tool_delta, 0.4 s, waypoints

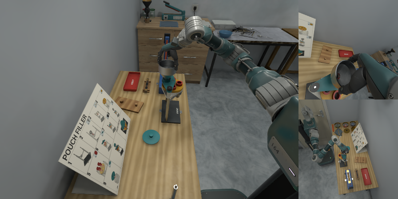R 96 399 740, 1 100 3, -73 -2 69, 87, tips 14 -4 124, 24 98 125, 7 99 125, -10 43 56, -22 42 51. Base. Camera 734, 0 65 76, 100 0 0

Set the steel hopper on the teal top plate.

R500500502500500500508t500495500i500505500m500505500r500500500l501500501 B500500500
